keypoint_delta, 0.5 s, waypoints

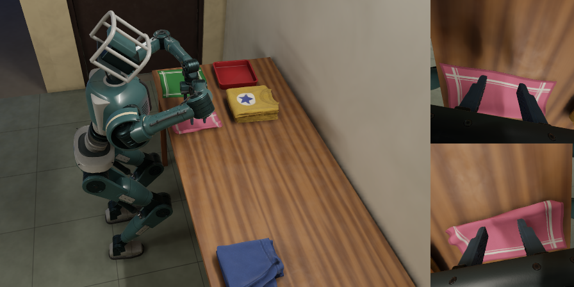R -17 1322 1460, 0 100 1, -97 1 -24, 49. L -50 1319 1582, 3 99 -12, 98 -1 20, 50. Base. Camera 1384, 3 71 70, 100 -5 0

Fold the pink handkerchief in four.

R501506505503500495501500501 L496506496500500501500500499 B500500500
